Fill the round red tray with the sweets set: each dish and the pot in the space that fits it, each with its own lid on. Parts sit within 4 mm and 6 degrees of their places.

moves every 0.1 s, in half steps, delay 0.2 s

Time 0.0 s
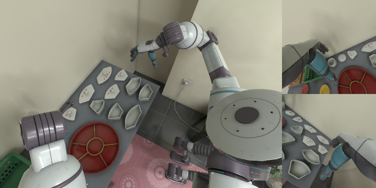C561 R513668392500600500406500533119t521486652i530630654m506630655e620668443 L419649285500600500594500467119t522514652i530370654m506370654e473650180

hold
B499503499
B498509495
B497518490
B496525485
B495530484
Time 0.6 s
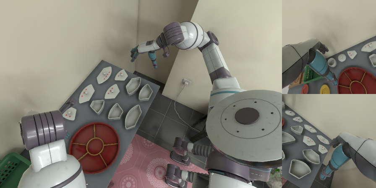C561 R514668391500600500406500535119t521486652i530630654m506630655e622668440 L419649285500600500594500465119t522514652i530370654m506370654e472650178

B494530484
B495526486
B497518489
B498509494
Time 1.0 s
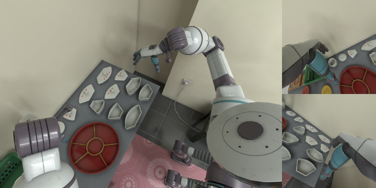C561 R518668383500600500408500539119t521486652i530630654m506630655e628668428 L417649281500600500592500461119t522514652i530370654m506370654e466650174

B498503493
B496503483
B492506468
B487511452
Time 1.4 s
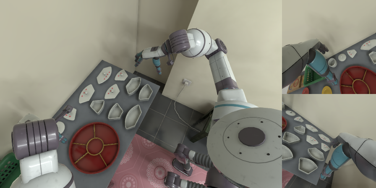C561 R521668383500600500409500542119t521486652i530630654m506630655e633668425 L418649285500600500591500458119t522514652i530370654m506370654e463650175

B483514440
B481517432
B481517428
B481517426
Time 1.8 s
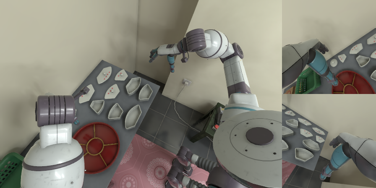C561 R548668390500600500417500556119t521486652i530630654m506630655e665668413 L430649310500600500583500444119t522514652i530370654m506370654e457650194

B482517429
B483515437
B486512447
B489509460
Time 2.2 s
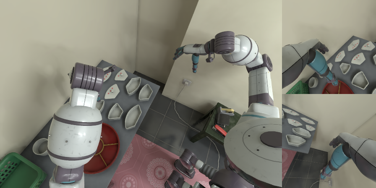C561 R583668393500600500430500571119t521486652i530630654m506630655e702668391 L451649338500600500570500428119t522514652i530370654m506370654e454650220

B494506476
B498502491
hold
hold
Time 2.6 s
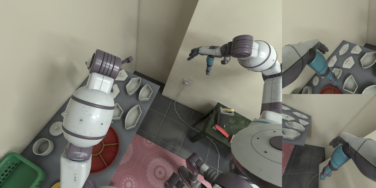C561 R597668391500600500436499577119t521486652i530630654m506630655e715668381 L461649348499600500564500423119t522514652i530370654m506370654e454650230

hold
hold
hold
hold
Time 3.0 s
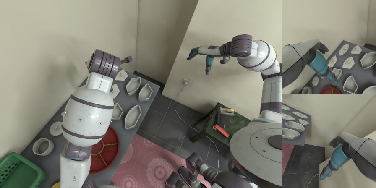C561 R596668392500600500436500577119t521486652i530630654m506630655e714668381 L460649348500600500564500423119t522514652i530370654m506370654e454650229

hold
R500498500 L500498500
R500490500e496498500 L502490499e501508509
R502478499e494492502 L502476499e505510518
R500466500e494480499 L502464499e506500520
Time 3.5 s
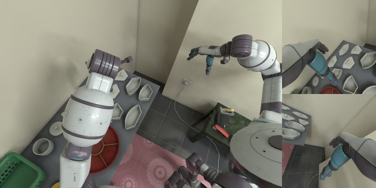C561 R596667392500600500436500577119t521486652i530630654m506630655e714668381 L460648348500600500564500423119t522514652i530370654m506370654e454651230

R499458498e493470500 L499456498e509488518
R499446498e491462501 L502446499501500502500e510478520
R502440499e488462503 L502442499e511474521
R500444500e491462501 L500442500e510470520
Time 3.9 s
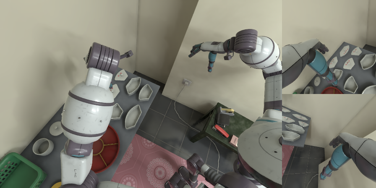C561 R596658392500600500436500577119t521486652i530630654m506630655e712662382 L460639347499600501564501423119t522514652i530370654m506370654e455649234

R500448500501500502500e493460500 L499446503e511468517
R500452500e497460499 L500454500e509468513
R500460500e497466499 L500462500e506472510
R500468500e497470499 L500468500e507476507
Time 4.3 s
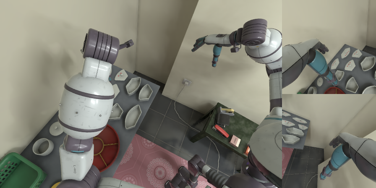C561 R596646392499600501436499577119t521486652i530630654m506630655e711654382 L460627347499600501564501423119t522514652i530370654m506370654e457642238

R500468500e499470498 L500468500e507476507
R500464500e497466499 L500464500e507474507
R500466500e497468499 L500466500e506474506
R500470500e499470498 L500470500e506476506
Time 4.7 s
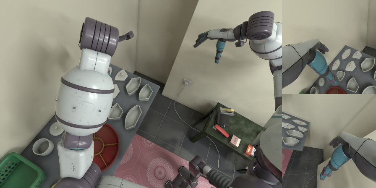C561 R596639392499600501436499577119t521486652i530630654m506630655e710647382 L460620347499600501564501423119t522514652i530370654m506370654e459637239

R500470500e499472498 L500468500e507478507
R500468500e498470497 L500468500e507476507
R500462500e498464497 L500462500e509472506
R500460500e500458496 L500460500e510468508
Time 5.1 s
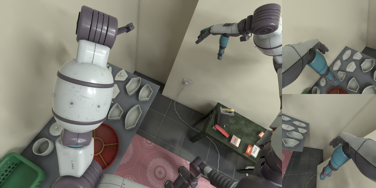C561 R596633392499600501436499577119t521486652i530630654m506630655e710641381 L460613347499600501564501423119t522514652i530370654m506370654e460632241

R500458500e500456496 L500460500e511470510
R500464500e501458494 L500466500e511474510
R498474501499500498500e505464492 L499476503e513482509
R499486503e506472491 Le513494509
